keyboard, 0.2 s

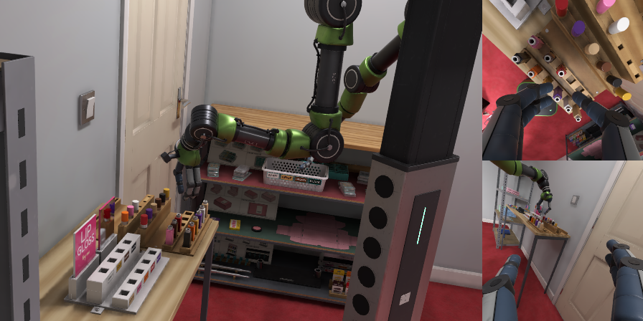R 250 588 1949, -78 -1 -63, -56 -43 70, 126, tips 0 -75 146, 12 74 147, -12 74 147. L -105 574 1433, -1 100 1, -56 -1 83, 29, tips 0 23 146, 12 -23 147, -12 -22 147. Base. Camera 705, 3 31 95, 100 -10 0

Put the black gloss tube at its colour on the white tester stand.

R> a2 f1 w2 L> a2 f1 w3 B -7 1 0.0
